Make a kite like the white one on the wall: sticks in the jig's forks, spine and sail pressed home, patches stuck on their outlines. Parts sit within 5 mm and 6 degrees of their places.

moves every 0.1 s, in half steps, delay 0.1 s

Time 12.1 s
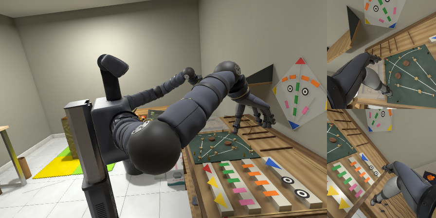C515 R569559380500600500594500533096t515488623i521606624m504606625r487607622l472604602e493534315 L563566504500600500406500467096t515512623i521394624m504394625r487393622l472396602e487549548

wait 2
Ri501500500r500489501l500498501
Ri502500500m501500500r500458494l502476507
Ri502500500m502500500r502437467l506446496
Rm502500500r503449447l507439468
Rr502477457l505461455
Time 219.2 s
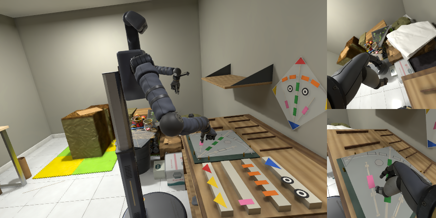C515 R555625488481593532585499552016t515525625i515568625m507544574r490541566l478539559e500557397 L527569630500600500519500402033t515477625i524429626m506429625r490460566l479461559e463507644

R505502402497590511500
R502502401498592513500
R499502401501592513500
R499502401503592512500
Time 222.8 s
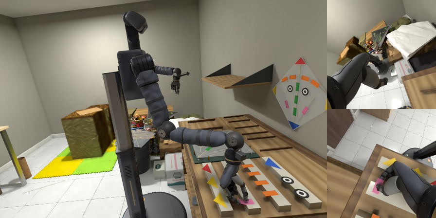C515 R562631375546582466413549499004t515533624i515560626m507544574r490541566l478539559e496578436 L527569630500600500519500402033t515477625i524429626m506429625r490460566l479461559e463507644

Rt500503500i500495500
R500496500t500503500i500495500
Rt500504500i501494499
R500498500
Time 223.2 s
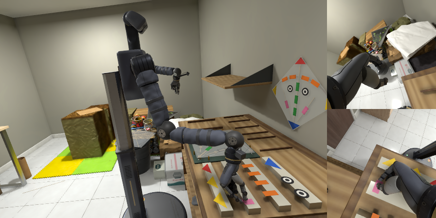C515 R562630375546582466413549499000t515537624i516554626m506544574r490541566l478539559e496578436 L527569630500600500519500402033t515477625i524429626m506429625r490460566l479461559e463507644

Rt500504500
R500498500t500501499
R503492501t501505498i501493498m500500498r500500499l501500499
R505482501t501507497i502491497m500500497r500500497l501500497
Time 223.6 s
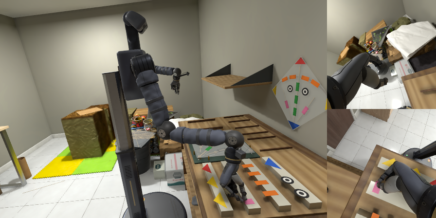C515 R562630375546582466413549499000t515538624i517552625m506544574r490541566l478539559e496578436 L527569630500600500519500402033t515477625i524429626m506429625r490460566l479461559e463507644

R509468499i501492497m500500497
R509460504500494500500t501507498m500500497r500500497
R509462527502470499500m500500497r500500497l501500498
R509472555503442498500m500500497l501501498e449512500
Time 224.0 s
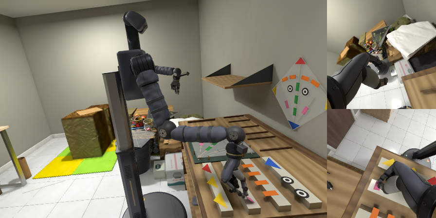C515 R563624375547582467413549498000t515539624i517550625m507544571r490541563l479539556e497578435 L527569630500600500519500402033t515477625i524429626m506429625r490460566l479461559e463507644

R508484572503422498500m500500497r500500497l500500498e429512493
R508494581505412497500m500500497l500500498e422504478
R513500585506408499500m500500497r500501497l500500498e429498470
R515502584506406499500e445494465
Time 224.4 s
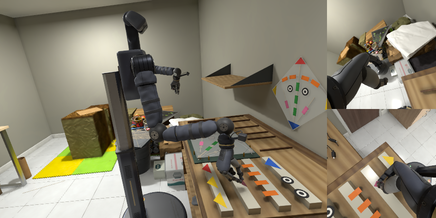C515 R566620391558582497426551456000t515539624i517551625m507544567r491540559l479540554e484580434 L527569630500600500519500402033t515477625i524429626m506429625r490460566l479461559e463507644

R517502585506406499500m500500497l500501498e460492463
R518502587507406500500m500501498r499501498e477488460
R518500587507406500500e494486457
R518500587505408501500e509484455
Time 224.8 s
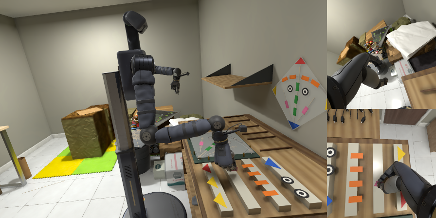C515 R569620413542581542477554419000t515539624i517551625m507545563r490542557l479541551e475577424 L527569630500600500519500402033t515477625i524429626m506429625r490460566l479461559e463507644

R522500589506408503500
R523500591505406504500
R524500592505406504500
R524500592503408505500
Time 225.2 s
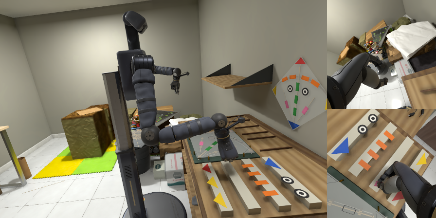C515 R572620431508580560525557421000t515539624i517551625m507545563r490542556l479541551e480575418 L527569630500600500519500402033t515477625i524429626m506429625r490460566l479461559e463507644

R524498595501408506500
R523498598501408506500
R523500598501408506500
R520502597500408507500
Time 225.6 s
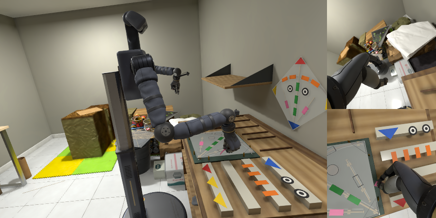C515 R575620451465578552566560455000t515539624i517551625m507545563r490542556l479541551e497571417 L527569630500600500519500402033t515477625i524429626m506429625r490460566l479461559e463507644

R517506592499416505500
R514514580499428503500
R509524550500456500500
R503532521
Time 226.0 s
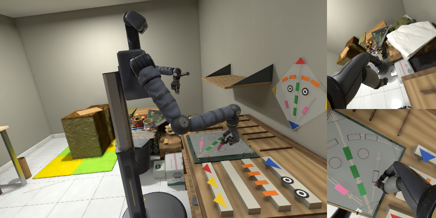C515 R578622469438576520578563500000t515539624i517551625m507545563r490542556l478541551e515568426 L527569630500600500519500402033t515477625i524429626m506429625r490460566l479461559e463507644

R504530502501498495500
R509520499504500491500
R507510500502500492500
hold
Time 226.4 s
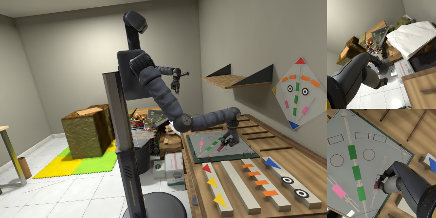C515 R579627472439578516579561507000t515539624i517551625m507545563r490542556l479541551e516568429 L527569630500600500519500402033t515477625i524429626m506429625r490460566l479461559e463507644

hold
hold
R502496499500502500500
R506494499500504500500
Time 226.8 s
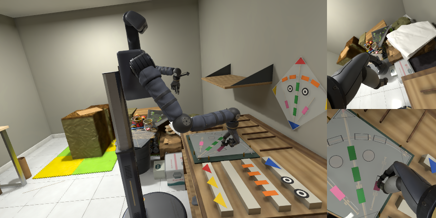C515 R579628472440579516580559507000t515539624i517551625m507545563r490542556l479541551e516568429 L527569630500600500519500402033t515477625i524429626m506429625r490460566l479461559e463507644

R506494499
R504498500500502500500
hold
hold
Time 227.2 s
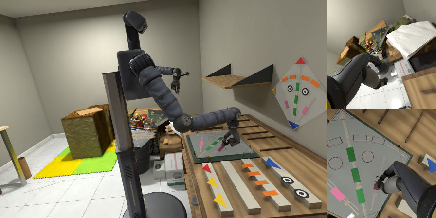C515 R581627472441579517580559505000t515539624i517551625m507545563r490542556l478541551e517568429 L527569630500600500519500402033t515477625i524429626m506429625r490460566l479461559e463507644

hold
R498506501505498488500t500504499i501494498r500501500l500501500
R497510502507494477500t500502500i501496499m500500501r500501501l500500501
R495510499510496469500t500501500i501497499m500499503r500500502l500500502
